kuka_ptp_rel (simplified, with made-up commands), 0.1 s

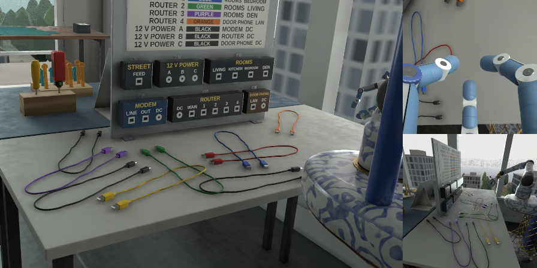R joints 107 60 70 111 -15 39 101, 441 -262 946, 58 42 -70, -55 -43 -71, 29, tips 0 -23 147, 20 11 147, -20 11 147. Torso joints 538. Base. Camera -645 831 1315, 85 -41 -32, -41 -91 7

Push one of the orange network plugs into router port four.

PTP_REL {A1 -1.33, A2 -0.12, A3 -0.45, A4 0.11, A5 0.12, A6 -1.09, A7 0.54}
GRIP(29.6)
